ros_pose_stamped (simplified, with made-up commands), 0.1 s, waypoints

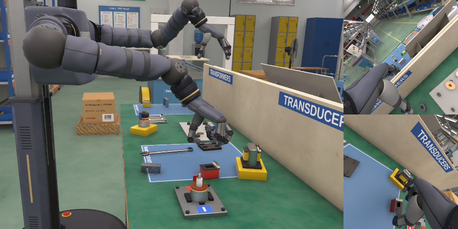R 557 -422 71, -3 -12 -99, 100 -5 -2, 28, tips 16 17 107, 16 77 108, 6 44 75, -10 40 66, -21 39 59. L 616 88 284, 0 0 -100, -100 0 0, 96, tips 15 12 123, 21 -106 124, 4 -106 125, -13 -107 122, -28 -104 102. Base. Camera 463 -1218 358, -1 97 -24, 100 2 2
right_pose: {position: {x: 0.5568, y: -0.4217, z: 0.0714}, orientation: {x: 0.721, y: 0.690, z: -0.052, w: 0.033}}
right_gripper: {position: 0.0283}
right_thumb: {thumb_x: 0.0158, thumb_y: 0.0170, thumb_z: 0.1065}
right_index: {index_x: 0.0161, index_y: 0.0771, index_z: 0.1078}
right_middle: {middle_x: 0.0062, middle_y: 0.0436, middle_z: 0.0749}
right_ring: {ring_x: -0.0100, ring_y: 0.0402, ring_z: 0.0660}
right_little: {little_x: -0.0213, little_y: 0.0395, little_z: 0.0590}
left_pose: {position: {x: 0.6162, y: 0.0884, z: 0.2837}, orientation: {x: 0.707, y: -0.707, z: -0.001, w: 0.000}}
left_gripper: {position: 0.0960}
left_thumb: {thumb_x: 0.0151, thumb_y: 0.0120, thumb_z: 0.1231}
left_index: {index_x: 0.0211, index_y: -0.1057, index_z: 0.1242}
left_middle: {middle_x: 0.0040, middle_y: -0.1062, middle_z: 0.1253}
left_ring: {ring_x: -0.0125, ring_y: -0.1069, ring_z: 0.1215}
left_little: {little_x: -0.0281, little_y: -0.1044, little_z: 0.1022}
base: {forward: 0.0000, left: 0.0000, turn_left: 0.000}

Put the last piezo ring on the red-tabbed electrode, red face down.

right_pose: {position: {x: 0.5818, y: -0.3081, z: 0.0596}, orientation: {x: 0.823, y: 0.564, z: -0.070, w: 0.025}}
right_gripper: {position: 0.0286}
right_thumb: {thumb_x: 0.0156, thumb_y: 0.0170, thumb_z: 0.1063}
right_index: {index_x: 0.0166, index_y: 0.0766, index_z: 0.1078}
right_middle: {middle_x: 0.0058, middle_y: 0.0442, middle_z: 0.0757}
right_ring: {ring_x: -0.0100, ring_y: 0.0402, ring_z: 0.0658}
right_little: {little_x: -0.0211, little_y: 0.0394, little_z: 0.0591}
left_pose: {position: {x: 0.6166, y: 0.0885, z: 0.2835}, orientation: {x: 0.707, y: -0.707, z: -0.001, w: 0.000}}
base: {forward: 0.0001, left: 0.0000, turn_left: -0.001}
